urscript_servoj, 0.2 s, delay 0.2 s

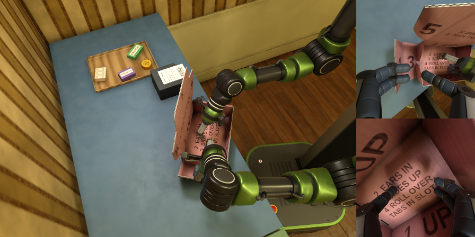R joints -14 -3 99 18 -61 151, 486 -91 19, -1 0 -100, -78 -63 1, 76, tips 0 -48 145, 12 46 147, -12 46 147. L joints 2 13 96 60 -107 85, 551 99 154, 16 -33 -93, -34 -90 26, 19, tips 0 19 130, 12 -18 130, -12 -17 131. Torso joints 639. Base. Camera 624 395 921, -1 -52 -86, -100 8 -3
servoj([-0.2381, -0.0513, 1.7269, 0.3216, -1.0582, 2.6274]) # right
rq_move(101) # right
set_thumb([0.000, -0.048, 0.145]) # right
set_index([0.012, 0.046, 0.147]) # right
set_middle([-0.012, 0.046, 0.147]) # right
servoj([0.0314, 0.2309, 1.6819, 1.0500, -1.8687, 1.4764]) # left
rq_move(216) # left
set_thumb([0.000, 0.019, 0.130]) # left
set_index([0.012, -0.018, 0.130]) # left
set_middle([-0.012, -0.017, 0.131]) # left
set_torso([0.639])
set_base([0.000, 0.000, 0.0000])

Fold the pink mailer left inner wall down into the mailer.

servoj([-0.2344, -0.0573, 1.7055, 0.3353, -1.0290, 2.6092]) # right
rq_move(131) # right
set_thumb([0.000, -0.045, 0.146]) # right
set_index([0.012, 0.041, 0.148]) # right
set_middle([-0.012, 0.044, 0.148]) # right
servoj([0.0632, 0.2359, 1.6516, 1.0382, -1.8527, 1.4292]) # left
rq_move(168) # left
set_thumb([0.000, 0.031, 0.130]) # left
set_index([0.012, -0.030, 0.130]) # left
set_middle([-0.012, -0.030, 0.130]) # left
set_base([0.000, 0.000, 0.0002])
